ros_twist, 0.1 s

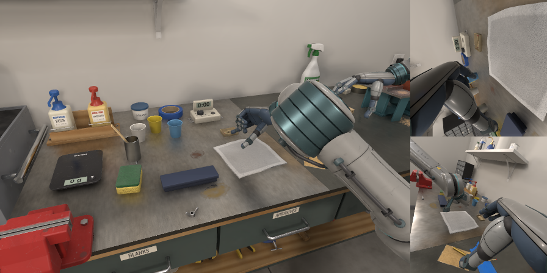R 514 82 200, -16 48 -86, 49 79 36, 93, tips 15 -10 122, 21 103 119, 4 105 123, -13 105 119, -28 101 98. L 531 419 93, -17 78 -60, -98 -11 14, 65, tips 15 10 122, 16 -103 119, 6 -36 87, -9 -32 79, -18 -33 70. Camera -140 602 496, 86 -10 -50, -11 -99 0

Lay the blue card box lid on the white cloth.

right_twist: {linear: {x: 0.000, y: 0.000, z: 0.000}, angular: {x: 0.00, y: 0.00, z: 0.00}}
right_gripper: {position: 0.093}
right_thumb: {thumb_x: 0.000, thumb_y: 0.000, thumb_z: 0.000}
right_index: {index_x: 0.000, index_y: 0.000, index_z: 0.000}
right_middle: {middle_x: 0.000, middle_y: 0.000, middle_z: 0.000}
right_ring: {ring_x: 0.000, ring_y: 0.000, ring_z: 0.000}
right_little: {little_x: 0.000, little_y: 0.000, little_z: 0.000}
left_twist: {linear: {x: 0.002, y: 0.044, z: 0.011}, angular: {x: -0.19, y: -0.07, z: -0.19}}
left_gripper: {position: 0.065}
left_thumb: {thumb_x: 0.000, thumb_y: 0.000, thumb_z: 0.000}
left_index: {index_x: 0.000, index_y: 0.000, index_z: 0.000}
left_middle: {middle_x: 0.000, middle_y: 0.000, middle_z: 0.000}
left_ring: {ring_x: 0.000, ring_y: 0.000, ring_z: 0.000}
left_little: {little_x: 0.000, little_y: 0.000, little_z: 0.000}
